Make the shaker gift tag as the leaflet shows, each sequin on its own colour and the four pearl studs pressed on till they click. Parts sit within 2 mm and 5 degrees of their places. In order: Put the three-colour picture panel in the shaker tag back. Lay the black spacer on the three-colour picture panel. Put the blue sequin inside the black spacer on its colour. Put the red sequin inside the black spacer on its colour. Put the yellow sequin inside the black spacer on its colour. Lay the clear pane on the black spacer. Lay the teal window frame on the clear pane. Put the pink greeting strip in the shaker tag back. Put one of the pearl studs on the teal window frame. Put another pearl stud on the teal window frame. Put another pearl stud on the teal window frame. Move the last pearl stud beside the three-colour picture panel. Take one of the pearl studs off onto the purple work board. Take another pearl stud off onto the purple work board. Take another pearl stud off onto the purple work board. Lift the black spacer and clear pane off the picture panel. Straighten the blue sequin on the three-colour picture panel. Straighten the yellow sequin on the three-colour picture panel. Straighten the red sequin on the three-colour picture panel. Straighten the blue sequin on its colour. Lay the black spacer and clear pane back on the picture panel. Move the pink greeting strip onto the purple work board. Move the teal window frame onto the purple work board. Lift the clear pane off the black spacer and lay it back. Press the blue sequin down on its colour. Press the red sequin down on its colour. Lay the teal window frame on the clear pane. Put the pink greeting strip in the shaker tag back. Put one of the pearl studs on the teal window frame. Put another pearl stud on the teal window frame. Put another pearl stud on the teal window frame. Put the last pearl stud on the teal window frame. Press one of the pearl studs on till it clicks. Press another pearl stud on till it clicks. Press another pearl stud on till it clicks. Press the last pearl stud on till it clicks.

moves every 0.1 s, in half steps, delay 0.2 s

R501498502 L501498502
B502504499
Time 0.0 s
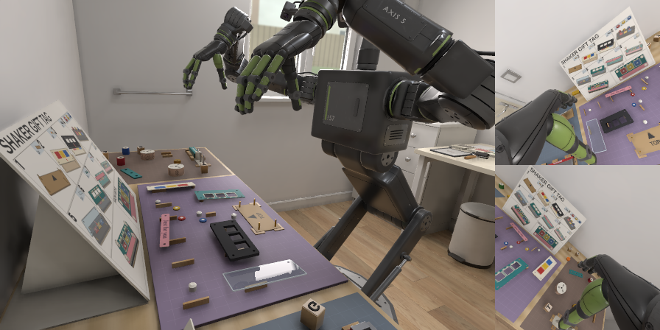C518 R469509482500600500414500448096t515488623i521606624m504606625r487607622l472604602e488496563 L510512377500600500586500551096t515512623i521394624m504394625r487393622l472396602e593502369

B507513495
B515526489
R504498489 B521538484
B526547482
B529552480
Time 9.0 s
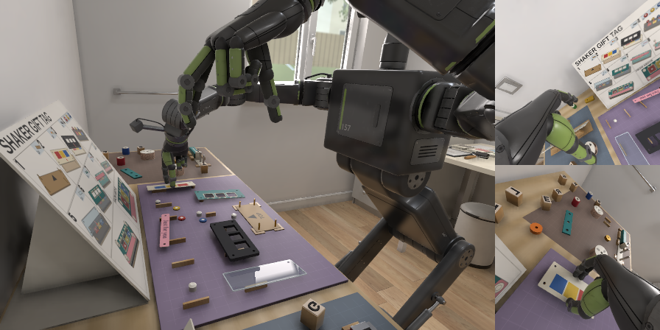C518 R446577449507599486461516591043t515519624i524576626m506578625r490541561l479540555e487514500 L495512341500600500591500541096t515512623i523394624m506394625r490460566l479461560e577502324

R501480501t501512498i499495499m500493498r500501498l500501498
R503476500500502500500
R516474493501510499500t501513498r500501498l500500498e501480487
R532476481504522499500e500470469
R562482460506542497500e501462442
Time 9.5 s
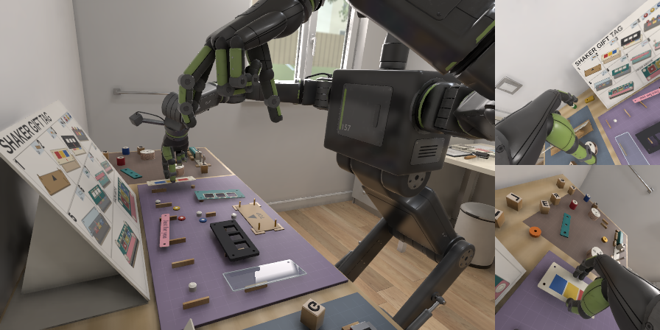C518 R447573449507599486462516591043t515519624i523576625m507578625r490542558l478541553e487512501 L495512341500600500591500541096t515512623i523394624m506394625r490460566l479461560e577502324

R589486444507562496500e505458421
R603494436510572496500e512460411
R607496434511576494500e518466411
R608498433510578496500e518484422
R610498434508578497500e514506441
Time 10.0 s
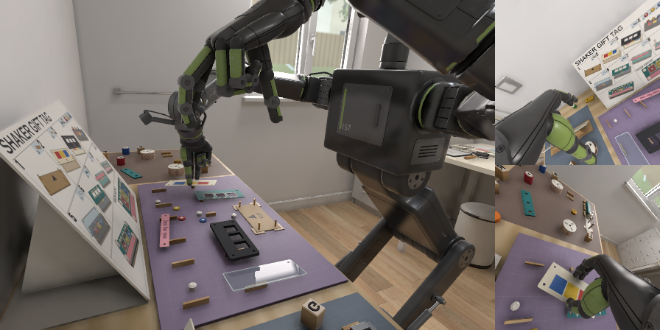C518 R467570436504599490510509599043t514519624i523576625m507578625r490543557l478541551e488502486 L495512341500600500591500541096t515512623i523394624m506394625r490460566l479461560e577502324

R610500434507576496500e511516455
R610500434506576497500
R607502434506576500500
R600504438506572500500
R576504454504554499500
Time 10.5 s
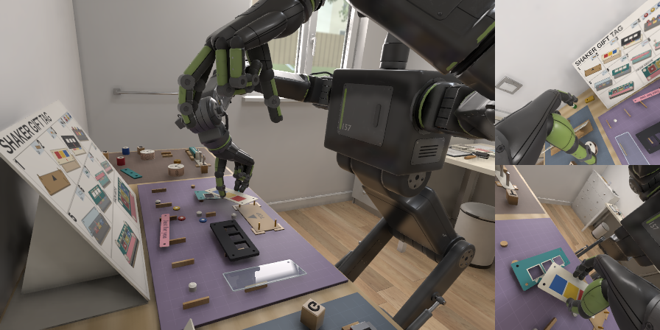C518 R495570418500600497572502570043t514519624i523576625m507578625r490543557l478541551e492501470 L495512341500600500591500541096t515512623i523394624m506394625r490460566l479461560e577502324

R548506474501534499500
R523510489499516499500
R507510499
R501506501
hold
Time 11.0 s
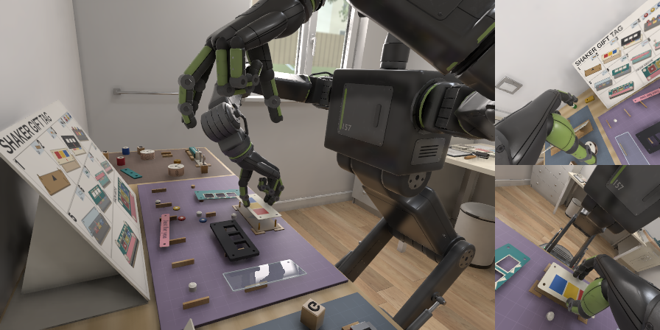C518 R509572409500600500591500541043t514519624i523576625m507578625r490543557l478541551e493503467 L496512341500600500591500541096t515512623i523394624m506394625r490460566l479461560e577502324

R501500501
hold
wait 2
R500500503500504500500 L500500503t500489501i501515501m500512500
R499504501500506500500 L500502503t500488501
R500506503 L501502504t500486501i500513500m500512500
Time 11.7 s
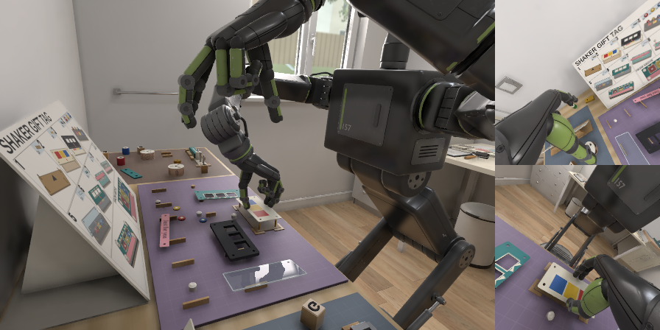C518 R509573409500600500591500541043t514519624i523576625m507578625r490543557l478541551e493504467 L496512341500600500591500541096t515512623i523394624m506394625r490460566l479461560e577502324

R500506503 L503502503t500495500i500504500m500505500
R500506503 L503502503t500495500i500502500m500505500
R501506501 L501502501t500495500i500502500m500502500
L500500503t501479499i499510500m500509499r500499498l500499498
Lt500492500i500504500m500504500r500500499l500500499
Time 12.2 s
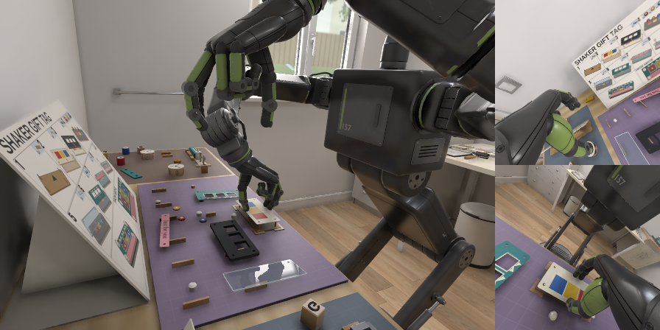C518 R509575409500600500592500538043t514519624i523575625m507578625r490543557l478541551e493505467 L496513341500600500591500541073t515498624i524411625m506408625r490460566l479461560e578503324

L501498504t500504500i500498500m501500500r500500501l500500501
Lr500500501l500500501
Lm500498500
hold
L501496504
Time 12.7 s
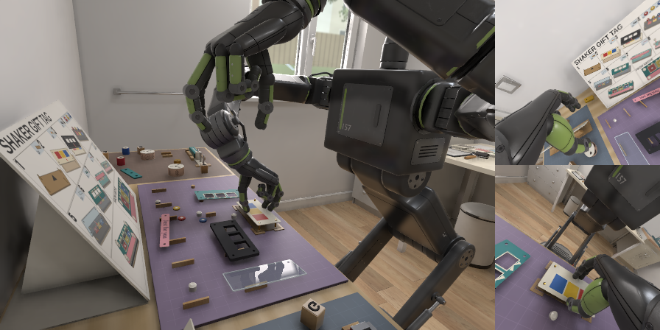C518 R509575409500600500592500538040t515520624i523571625m507580625r490543557l478541551e493505467 L495513341500600500591500541064t515492625i524413626m507412625r490460566l479461560e578503324

L503494506
hold
hold
hold
R500504503
R501510504
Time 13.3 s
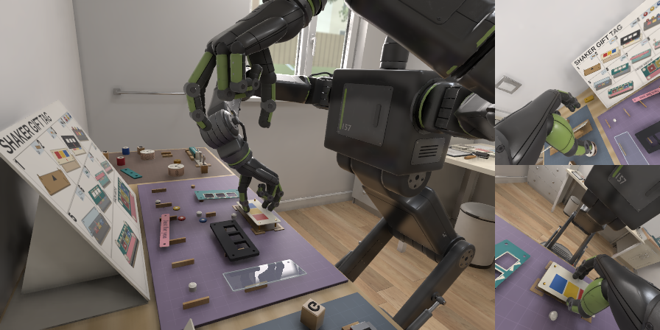C518 R509575409500600500592500538040t515520624i523571625m507580625r490543557l478541551e493505467 L496513342500600500591500541067t515494625i524412625m506412625r490460566l478461559e578503324

R501512504
R501512501
R501508501
R500504503t502511498r500501499
Rt501506499i500503501m499494499r500500501l500500501
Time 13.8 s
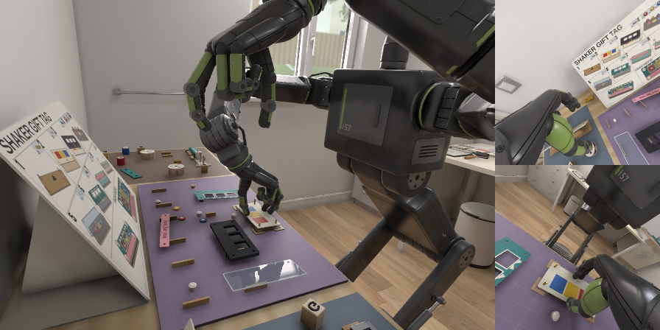C518 R509578409500600500592500538040t514520624i523571625m507580625r490543557l478541551e493507467 L496513342500600500591500541067t515494625i524412625m506412625r490460566l478461559e577503324

Rt501497500i501508501m499500500r500500504l500499503
Rt501491500i501512501m500503500r500496507l500499505
Rt500489501i501513501m500504500r500498507l501499504
Rt500492500i501511500
Rr500500502l500500502
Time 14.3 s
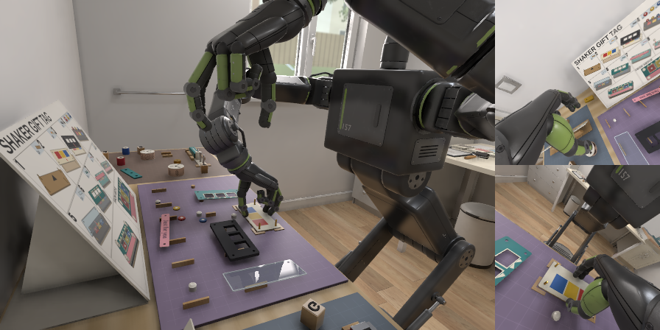C518 R509578409500600500592500538048t515516624i523577625m506581625r490540562l478540555e493507466 L496513342500600500591500541067t515494625i524412625m506412625r490460566l478461559e577503324

Ri500500499r500500502l500500502
Ri500498500
R501494501l500500501
R501490501l500500501
R503484503
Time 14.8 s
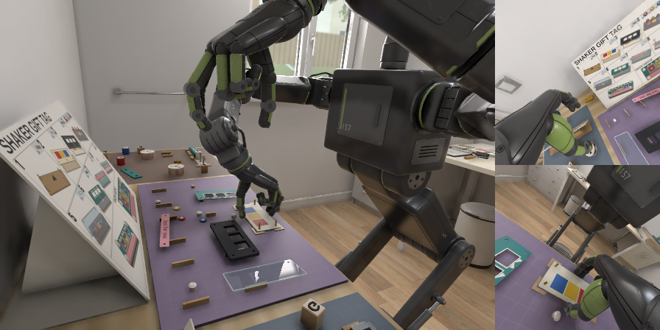C518 R509579409500600500592500538058t515510624i524584625m506584625r490540566l478540558e493507467 L496513342500600500591500541067t515494625i524412625m506412625r490460566l478461559e577503324

R501480504
R500478503l501499501
R500476503
R494478509499492499500
R486480517500478500500 L501500504
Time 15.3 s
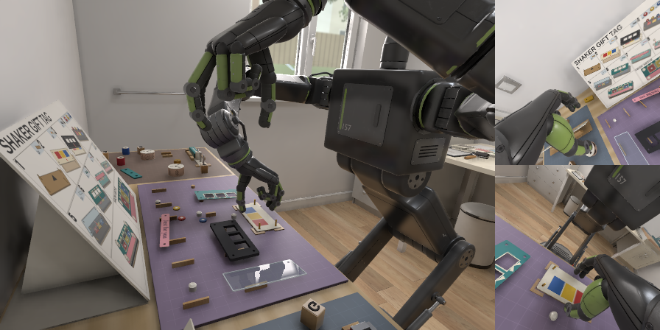C518 R509574409500600500592500538058t515510624i524583625m506584625r490540566l479539559e492505467 L496513342500600500591500541067t515494625i524412625m506412625r490460566l478461559e577503324

R473482533500458500500 L501510510
R462484544500438500500 L502526521
R454490553500428500500 L502554541
R452496557501426501500 L500578557
R452498557501426501500 L500590565499500501500
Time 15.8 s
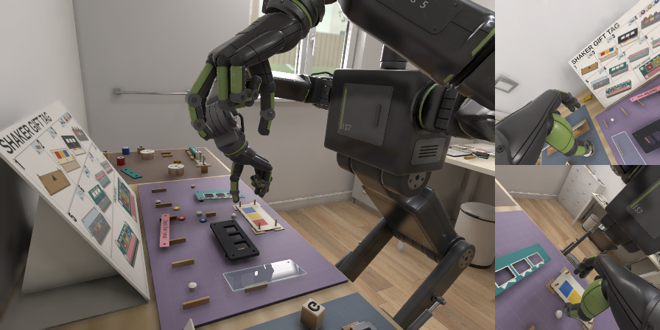C518 R502570416501600499573500569058t515510624i524583625m506584625r490540566l479539560e493502468 L496517344500600500591500541067t515494625i524412625m506412625r490460566l478461559e578504324

R452498554500424500500 L501594568
R452498554500424500500 L502596569e487542507
R452498554501424501500e496466535 L502596569500502500500e482540510
R452496554501424501500e500454540 L503596568497502500500
R452496554500424500500e498462551 L502596566
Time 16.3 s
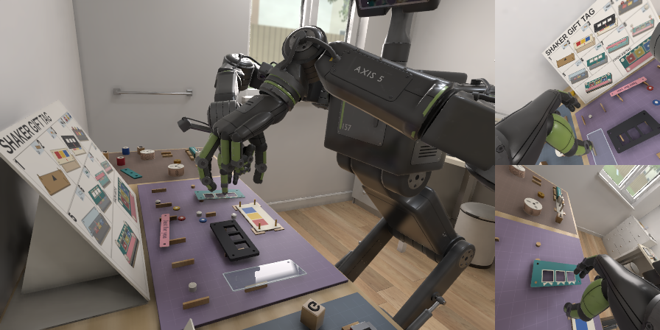C518 R489570431501600500512500599058t515510624i524583625m506584625r490540566l479539560e491498474 L496542361500600499591501541067t515494625i524412625m506412625r490460566l478461559e575516325

R452498554500426500500e496472564 L500592565
R452498554500424500500 L500586562
R454498553500424500500e496492589 L502564547
R455496554500426500500 L502538530499500501500
R455498554500428500500 L502520513
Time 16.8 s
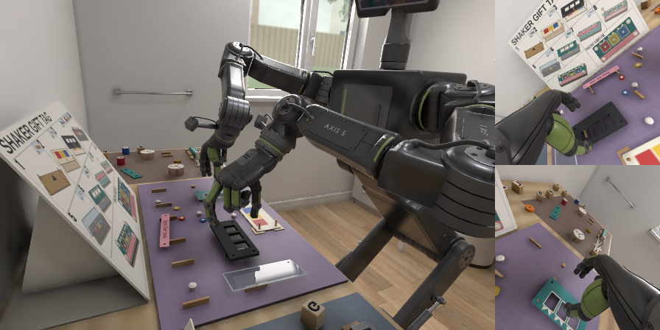C518 R475570445501600500445500583058t515510624i524583625m506584625r490540566l479539560e490489490 L496567378500600498592501540067t515494625i524412625m506412625r490460566l478461559e569528330

R458496548500432500500 L503512506
R469496534501448501500 L503506500
R482496521501466501500e510510552 L501502499
R493498510500484500500
hold
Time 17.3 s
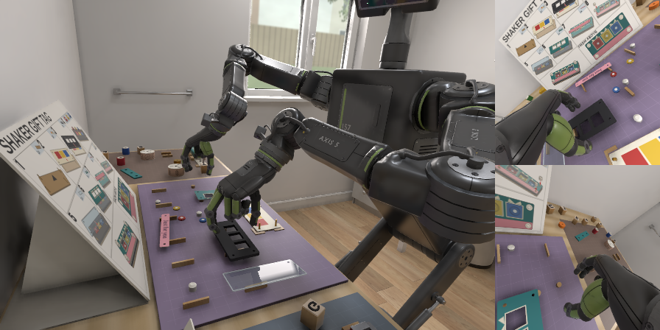C518 R465569457501600501408500540058t515510624i524583625m506584625r490540566l479539560e493488515 L496572381499600497592502540067t515494625i524412625m506412625r490460566l478461559e567532332

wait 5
L501498499
hold
hold
hold
L503512497501500501500
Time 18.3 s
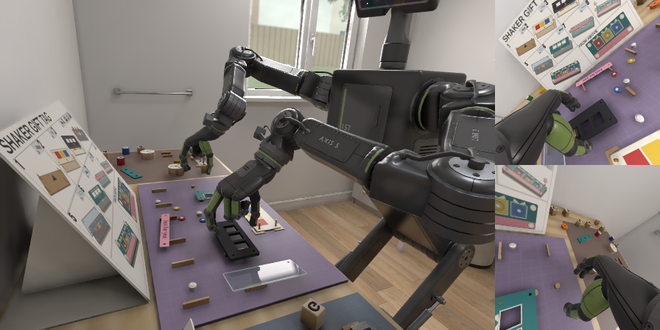C518 R464569457501600501407501536058t515510624i524583625m506584625r490540566l479539560e493490518 L496572380499600497592502540067t515494625i524412625m506412625r490460566l478461559e567532332

L501524493503502503500
L501528493
L503522497
L503514500
L503508500t500494500i500506500m500506500
